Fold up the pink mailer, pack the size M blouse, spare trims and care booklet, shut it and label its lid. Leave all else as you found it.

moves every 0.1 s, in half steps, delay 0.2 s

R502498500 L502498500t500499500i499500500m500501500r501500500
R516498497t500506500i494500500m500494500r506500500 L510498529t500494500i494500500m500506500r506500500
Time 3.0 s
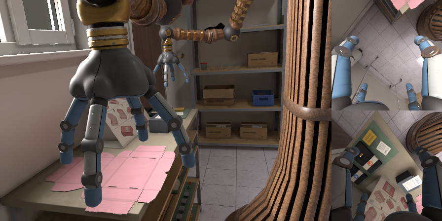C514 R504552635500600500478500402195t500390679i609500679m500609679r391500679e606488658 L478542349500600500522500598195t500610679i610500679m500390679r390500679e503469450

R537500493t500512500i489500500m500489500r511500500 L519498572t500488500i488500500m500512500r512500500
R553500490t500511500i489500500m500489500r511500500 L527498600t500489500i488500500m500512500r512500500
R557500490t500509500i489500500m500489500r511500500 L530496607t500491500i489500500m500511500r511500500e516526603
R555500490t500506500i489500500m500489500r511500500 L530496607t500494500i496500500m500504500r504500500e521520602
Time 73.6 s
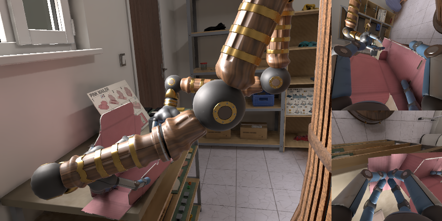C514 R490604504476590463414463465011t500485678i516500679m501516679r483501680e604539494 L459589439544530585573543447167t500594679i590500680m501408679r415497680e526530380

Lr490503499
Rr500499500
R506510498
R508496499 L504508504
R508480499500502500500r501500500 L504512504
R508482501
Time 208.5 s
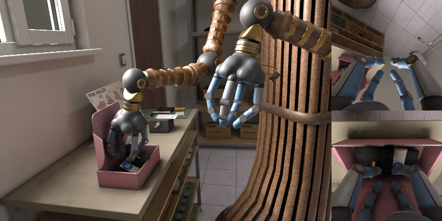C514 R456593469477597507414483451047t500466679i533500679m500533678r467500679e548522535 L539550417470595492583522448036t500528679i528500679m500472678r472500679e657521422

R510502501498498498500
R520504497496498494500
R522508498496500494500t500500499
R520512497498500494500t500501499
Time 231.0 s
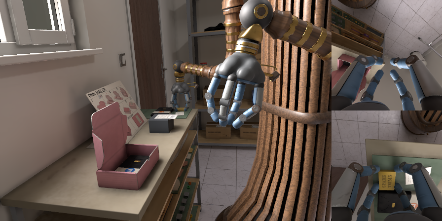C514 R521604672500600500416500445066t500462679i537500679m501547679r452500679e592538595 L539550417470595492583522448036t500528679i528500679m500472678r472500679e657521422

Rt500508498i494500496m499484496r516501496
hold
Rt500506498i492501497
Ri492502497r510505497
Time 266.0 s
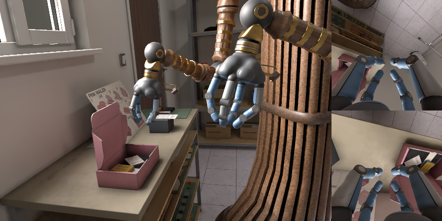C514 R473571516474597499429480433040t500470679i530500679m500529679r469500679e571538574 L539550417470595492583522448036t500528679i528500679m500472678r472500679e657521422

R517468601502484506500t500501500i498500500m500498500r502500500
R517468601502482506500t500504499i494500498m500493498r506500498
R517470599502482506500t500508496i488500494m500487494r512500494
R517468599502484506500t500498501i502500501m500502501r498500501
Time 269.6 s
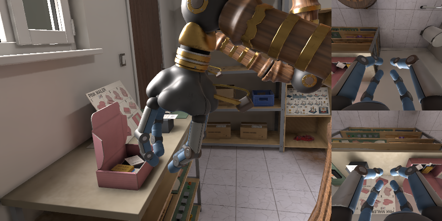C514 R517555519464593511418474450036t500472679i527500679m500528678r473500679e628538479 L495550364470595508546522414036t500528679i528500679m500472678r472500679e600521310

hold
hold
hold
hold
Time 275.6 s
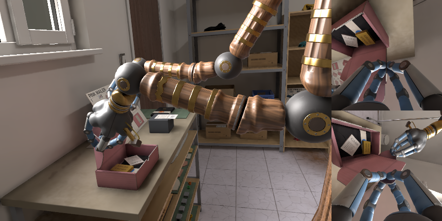C514 R448553492471547416429431486007t500486677i511500675m499514675r488500675e563522504 L442570439450576542494546411004t500511678i512499679m501487678r489500678e573538373

Rt500508495i491501494m502490494 Lr519501487
hold
Rr511499493
Ri490501494
Rt500509495m502489494r511498493 L502498496
R502496498r512498493
Ri489501493m502488493 L502496496
R504498498 Li478503485m497518489r518501488
hold
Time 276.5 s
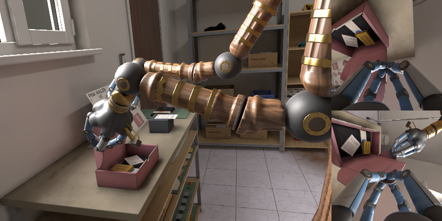C514 R448553492471547416429431486007t500487676i511500675m499513675r488500675e563522504 L442570439451576542494546411004t500511679i512498679m501487678r489500678e573538373

hold
hold
R506498496505500514500 L500498494500510502500
R510500497508500529500 L497500490500520500500
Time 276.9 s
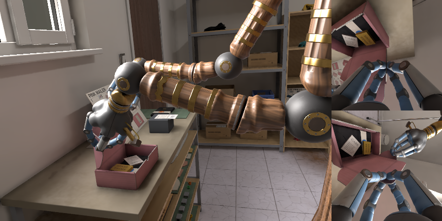C514 R449553492471547416429431486007t500487676i511500675m499513675r488500675e563523504 L442570439450576542494546411004t500511679i512499679m501487678r489500678e573538373

R514502495510500533500 L495500490500526500500e488492575
R514500497509500535500 L493498491500530500500e480486583
R512502497509500535500 L493498491500532500500e468482578
R510504497507500535500i490500494m505488493r512498492 L491498489500530500500t499486491i477503485m496517489r517501489e459480569
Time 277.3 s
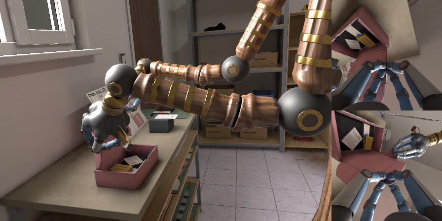C514 R450553491461545420447418480007t500487677i511500674m498513675r488500675e572528501 L441570437459576551477545414004t500511679i512499679m501487678r489500678e571537384

R510506497507500535500 L491496491500530500500
R512506497509500535500 L491496491498528500500
R512508497509500535500t499509494i492499495m507487491 L492496493498522500500
R510508497509500535500i491500494m504486492r513500492 L494496496500518500500
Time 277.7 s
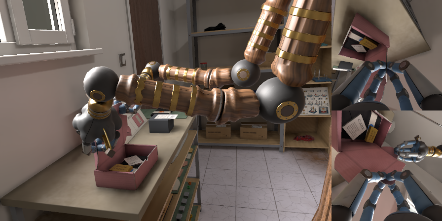C514 R452554491450539423469408474008t500487676i509500674m496515676r488500675e580531497 L439570436472576559458545421004t500511678i512499679m501487678r489500678e562533395

R510510497509500535500 L496496496500512500500
R510510497509500535500 L498498496500506500500
R510512497509502535500
R508512499509502535500
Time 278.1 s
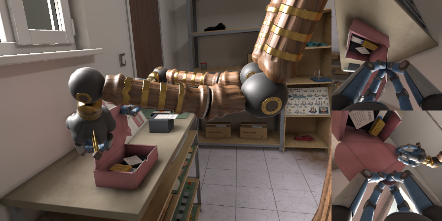C514 R453555490441530425493406468008t500488675i508501673m495515676r488501675e588534494 L438570436478576561450545426004t500511678i512499679m501487678r489500678e557531398

R508514499509500535500
R506514498511500535500
R506514498511500535500 Lt499485491i477504485m495517490r517501490
R506516500509500535500
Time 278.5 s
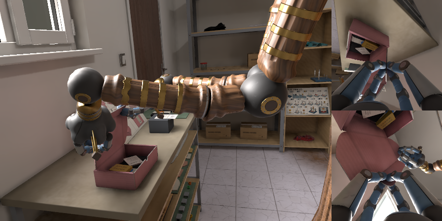C514 R454556490434519427517410461008t500488675i508502673m495516676r488501675e593536492 L438570436478576561450545426004t500511678i512499679m500487678r489500678e557531398

R504516500509500535500
R504516500510502533500
R504516500510502533500
R504516500510500533500
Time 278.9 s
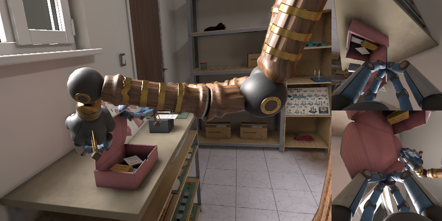C514 R455558490431507428539420454007t500488675i508502673m496515676r488502675e594536492 L438570436478576561450545426004t500510678i512498679m500487678r489500678e557531398

R502516500509500535500
R502514500508502531500t500505497i494499496m503489494r510499494
R502508500503502512500t500502499i498500499m501496498r503500498
R502500500499500492500t500499500i501500500m500501500r499500500
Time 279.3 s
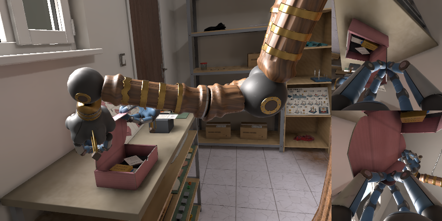C514 R455560490430495428557436449007t500488675i509501673m496515676r488502675e593536492 L438570436478576561450545426004t500510678i512498679m500487678r489500678e557531398

R502496500497500482500t500499500i501500500m500501500r499500500
R502496500495500482500t500498500i502500500m501501500r499499500
Rt500497500i502500500m502501499r499499499 Lt499485490
R502500498t500493500i507499501m503505499r495498499
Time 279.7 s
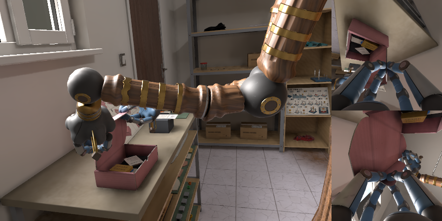C514 R455560490430499429551430450013t500487676i510502673m494519677r484503676e594536492 L438570436478576561450545426004t500510678i512498679m500487678r489500678e557531398

Rt500490502i512499503m505509500r489497501
Rt500489503i513499504m506510501r487497502 L502496498t499485491m495516490
R502500496500498498500t500489504i511499504m506509502r492498503 Lt499485491
Rt500489504m507506502r497500502 Lt499485491i477505485r516500490
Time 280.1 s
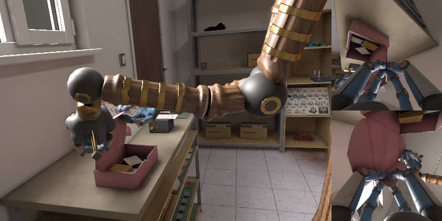C514 R455560490430500429550429451028t500480676i520501676m495527677r476500677e594536492 L438570436478576561450545426004t500511678i512499679m500487678r489500678e557531398

Rt500489504i504499502m508504501 Lt499484491r515500491
R502502498500500500500m509502500 Lt499484490
Rt500491503m509501500 Lt499484490
R500500498500500498500t500497501i499500499m504499499r501500499 Lt499485490
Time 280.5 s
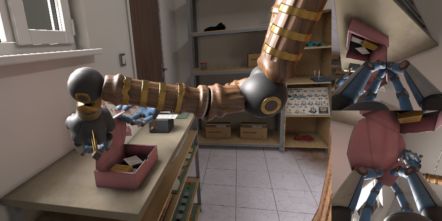C514 R455560490430500429550429451042t500473678i527500679m499534679r472500679e594536492 L438569436478576561450545426004t500510678i512498679m500487678r489500678e557531398

R500498498499500492500t500505498i493500497m500490496r507500497 Lt499485490r515500491
R500496498497500486500t500513495i486500494m497482493r514500494 Lt498485491
R502494498495500482500t500512495i487500494r515499493 Lt498485491i477506485
R508492503495498482500m498490496r513498494 Lt498485491m496516491
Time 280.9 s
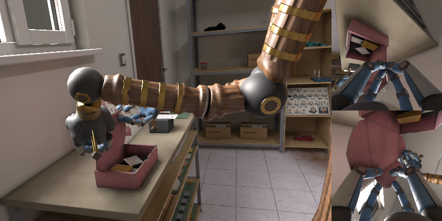C514 R455559490430503429546425452032t500475677i521500676m502527676r475502678e595536492 L438570436478576561450545426004t500510678i511498679m499487678r488500678e557531398

R524488522495498484500t500493503i512500505m498507505r495497502 Lt498484490r516500490
R541482541495500484500m497511507r493497503 Lt498484490r517500490
R546472552497498482500t500492504m497513508r492497504 Lt498484490
R539460545501494482500i505500502m499505502r496499501 Lt498484490r514499492
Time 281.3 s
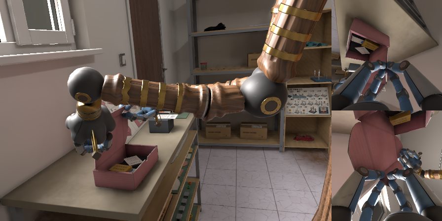C514 R460557495431510428536418455030t500475677i523500677m500525678r474500678e597537492 L438570436478576561450545426004t500510678i512498679m500487678r489500678e557531398

R522462532509490483500m501499500r500501500 Lt498484490
R507468517517484487500m501497498 Lt498484490
R494472506525480492500 Lt498484490r515499491
R486478499529478494500 Lt498484490i477507485
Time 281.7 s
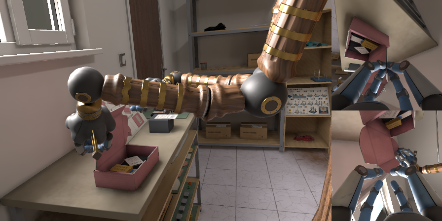C514 R465551502438522425529417451037t500472679i527500679m500529680r471500679e595536494 L438569436478576561450545426004t500510678i511498679m500487678r488500678e557531398

R484480495528478496500 Lt498484490m496515491
R484480493528478496500 Lt498484490r514499492
R484478493530478496500 Lt498484490
R484478493530476496500 Lt498484490
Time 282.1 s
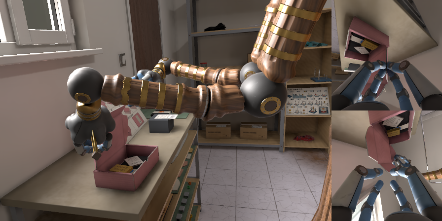C514 R462547502451541423534428440036t500472679i527500679m500528679r472500679e584532499 L438569436478576561450545426004t500510678i511498679m500487678r488500678e557531398

R484480493530478496500 Lt498484490
R484482493530478496500 Lt498484490
R486480493531478494500 Lt498484490
R486480493531478494500 Lt498484490
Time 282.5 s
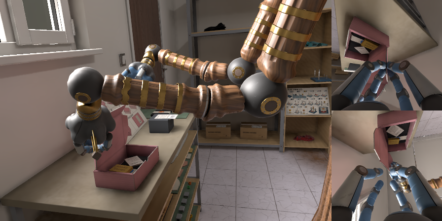C514 R459544501465559427543441432036t500472679i527500679m500528679r472500679e573527504 L438569436478576561450545426004t500510678i511498679m500487678r488500678e557531398

R487482491530478496500 Lt498484490r514498492
R486484493526480498500 Lt498484490
R492488495516488497500 Lt497484490
Lt497484490i477508485
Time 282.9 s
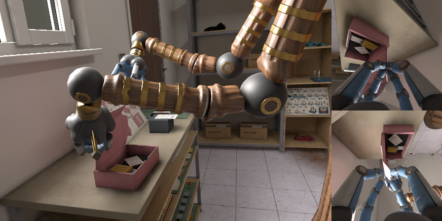C514 R456541500479575437553455428036t500472679i527500679m500528679r472500679e563522507 L438569436478576561450545426004t500510678i511498679m500487678r488500679e557531398

Lt497484490
Lt497484490
R503498492 Lt497484490
R497506466500502502500 Lt497484490
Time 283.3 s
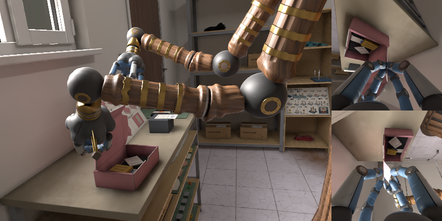C514 R456541500481577439554456428036t500472679i527500679m500528679r472500679e562521507 L438569436478576561450545426004t500510678i511498679m500487678r488500679e557531398

R492514441500504504500 Lt497484490
R491516431502504504500 Lt497484490r513498492
R495514433502504502500 Lt497484490r514498492
R500516444500504502500 Lt497484490
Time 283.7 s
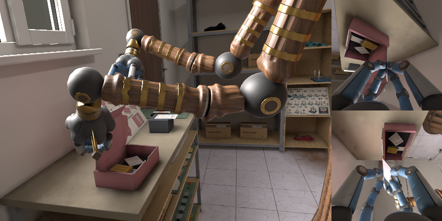C514 R454543490478577440553458427036t500472679i527500679m500528679r472500679e564523503 L438569436478576561450545426004t500510678i512498679m500487678r488500679e557531398

R507520458 Lt497484490
R516522475500502502500 Lt497484490
R523524486 Lt497484490
R523522490 Lt497484490r515498491
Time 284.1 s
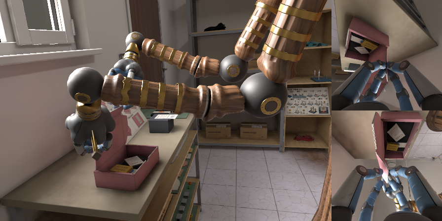C514 R454548480476577440552458425036t500472679i527500679m500528679r472500679e568526499 L438570436478576561450545426004t500510678i511498679m499487678r488500679e557531398

R521524491 Lt497484490r516498491
R517526493 Lt497484490
R512530495t500497502 Lt497484490r515498491
R508534495t500494503 Lt497484490r514498492
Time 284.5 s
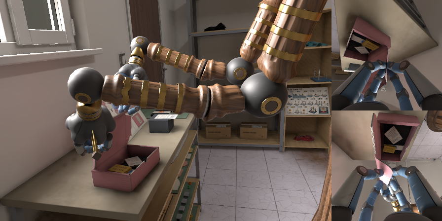C514 R458552479475576441552459425031t500477676i530501680m500528679r472500679e573529497 L438570436478576561450545426004t500511678i512499679m501487678r489500678e557531398

R506530496t500490505i495498498 Lt497484490r515498491
R502506498t500485507i493497497 Lt497484489
R500482506t500481509i491496496 Lt498484489
R495470520t500480510i490496496 Lt498484489m493514491r514499491
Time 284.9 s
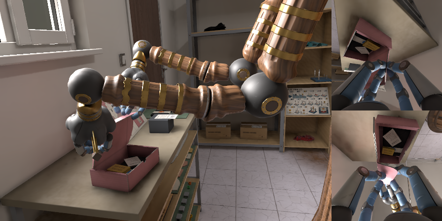C514 R459554479474576441552459425026t500482673i534502681m500528679r472500679e574529497 L438570436477576561450545426004t500511679i512500679m501487678r489500678e557531398

R493468538t500482508i492498497 Lt498484490i477506484r514499492
R498476556t500490504i497500499 Lt498484490r512499493
R501484572t500502499i502501501 Lt497484491m495514492
R504494585t500509497 Lt497484490
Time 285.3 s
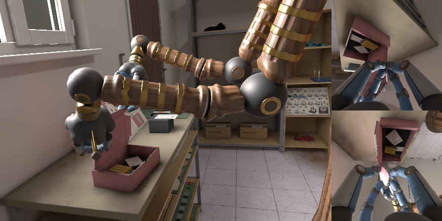C514 R457549487475577440552459425046t500462683i524498677m500528679r472500679e570527500 L437570436477576561450545426004t500511678i511499679m500487678r489500678e557531398

R505502593500498500500t500510496i503501501 Lt497484490r513498492
R505506595 Lt497484490r514498492
R506510587 Lt497484490
R503518562502498500500 Lt497484490
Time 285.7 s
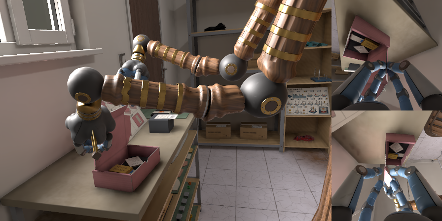C514 R458549506476576440553458426037t500471679i527500678m500528679r472500679e567524508 L438569436477576561450545426004t500510678i511498679m500487678r488500678e557531398

R499528534 Lt497484490
R494540504 Lt497484490
R493546483 Lt497484490
R497530482 Lt497484490
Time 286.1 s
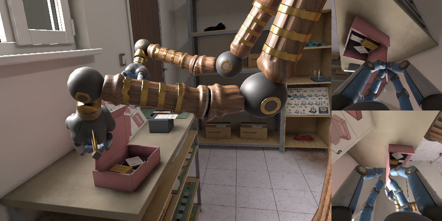C514 R458555515477576440553458427036t500472679i527500679m500528679r472500679e566522511 L438569436478576561450545426004t500510678i511498679m500487678r488500678e557531398

Lt497484490
Lt497484490
Lt497484490
R502490498500502500500 Lt497484490
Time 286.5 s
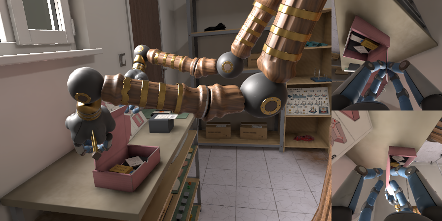C514 R457559513477577440553459426036t500472679i527500679m500528679r472500679e566523510 L438569436478576561450545426004t500510678i511498679m500487678r488500678e557531398

R510456497498506498500 Lt497484490
R517426489498510498500 Lt497484490
R514424469500508498500 Lt497484490
R508438444500504498500 Lt497484490i478508485
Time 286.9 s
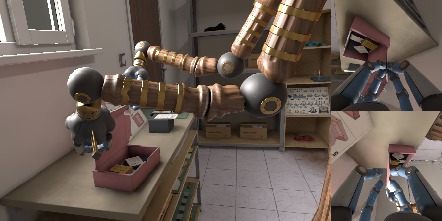C514 R458551513474576441550458424036t500472679i527500679m500528679r472500679e567523510 L438570436478576561450545426004t500510678i511498679m500487678r488500678e557531398

R500454422498502498500 Lt497484490
R495466407 Lt497484490
R491474405 Lt497484490
R491482411 Lt497484490
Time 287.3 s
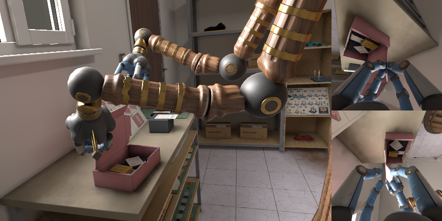C514 R458541498474577441547457423036t500472679i527500679m500528679r472500679e568525505 L438569436478576561450545426004t500510678i511499679m500487678r488500678e557531398

R491496425 Lt497484490
R492510441 Lt497484490
R493522459 Lt497484490
R494528471 Lt497484490
